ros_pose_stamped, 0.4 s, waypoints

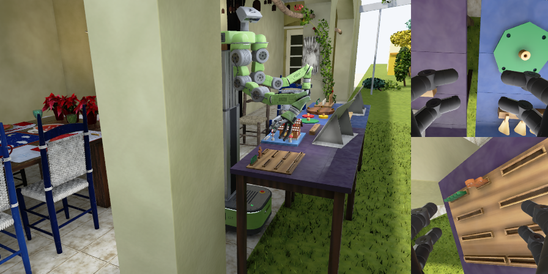R 422 -466 949, -44 -44 -78, 29 75 -59, 104, tips 18 -60 147, 18 60 147, -18 60 146, -18 -60 147. L 396 502 999, 0 0 -100, -1 100 0, 46, tips 18 31 131, 18 -31 131, -18 -30 131, -18 31 131. Base. Camera 890 -2220 1447, -46 84 -27, 88 47 -4
right_pose: {position: {x: 0.4215, y: -0.4655, z: 0.9488}, orientation: {x: -0.212, y: -0.920, z: 0.279, w: 0.176}}
right_gripper: {position: 0.1038}
right_thumb: {thumb_x: 0.0181, thumb_y: -0.0600, thumb_z: 0.1469}
right_index: {index_x: 0.0184, index_y: 0.0598, index_z: 0.1466}
right_middle: {middle_x: -0.0184, middle_y: 0.0600, middle_z: 0.1464}
right_ring: {ring_x: -0.0184, ring_y: -0.0601, ring_z: 0.1465}
left_pose: {position: {x: 0.3962, y: 0.5016, z: 0.9989}, orientation: {x: -0.003, y: 1.000, z: -0.002, w: 0.001}}
left_gripper: {position: 0.0462}
left_thumb: {thumb_x: 0.0181, thumb_y: 0.0309, thumb_z: 0.1309}
left_index: {index_x: 0.0184, index_y: -0.0314, index_z: 0.1308}
left_middle: {middle_x: -0.0184, middle_y: -0.0305, middle_z: 0.1310}
left_ring: {ring_x: -0.0184, ring_y: 0.0314, ring_z: 0.1310}
base: {forward: 0.0000, left: 0.0000, turn_left: 0.000}

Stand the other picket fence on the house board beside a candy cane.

right_pose: {position: {x: 0.3520, y: -0.5757, z: 0.9152}, orientation: {x: -0.083, y: -0.979, z: 0.094, w: 0.159}}
right_gripper: {position: 0.1036}
right_thumb: {thumb_x: 0.0182, thumb_y: -0.0596, thumb_z: 0.1468}
right_index: {index_x: 0.0184, index_y: 0.0593, index_z: 0.1464}
right_middle: {middle_x: -0.0184, middle_y: 0.0596, middle_z: 0.1469}
right_ring: {ring_x: -0.0184, ring_y: -0.0597, ring_z: 0.1470}
left_pose: {position: {x: 0.3959, y: 0.5011, z: 0.9991}, orientation: {x: -0.002, y: 1.000, z: -0.002, w: 0.000}}
left_gripper: {position: 0.0459}
left_thumb: {thumb_x: 0.0181, thumb_y: 0.0308, thumb_z: 0.1308}
left_index: {index_x: 0.0184, index_y: -0.0311, index_z: 0.1307}
left_middle: {middle_x: -0.0184, middle_y: -0.0306, middle_z: 0.1309}
left_ring: {ring_x: -0.0184, ring_y: 0.0314, ring_z: 0.1309}
base: {forward: 0.0000, left: 0.0001, turn_left: 0.000}
